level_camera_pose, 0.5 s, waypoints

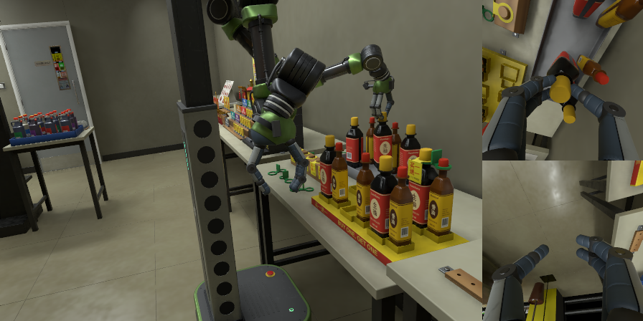R 55 254 644, 3 98 -21, 100 -1 9, 42, tips 0 -30 145, 12 29 147, -12 29 146. L 538 264 1323, 0 100 0, 84 0 54, 20, tips 0 18 143, 12 -18 146, -12 -20 146. Base. Camera 536, -3 29 96, 99 10 0
R514564411503598479600499509042t500500500i500500500m500500500 L635566581500600500584500554020t500500500i500500500m500500500 B500500500

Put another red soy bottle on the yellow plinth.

Rt500501500 L611559537500600501600500498005t500468482i500529485m500529487
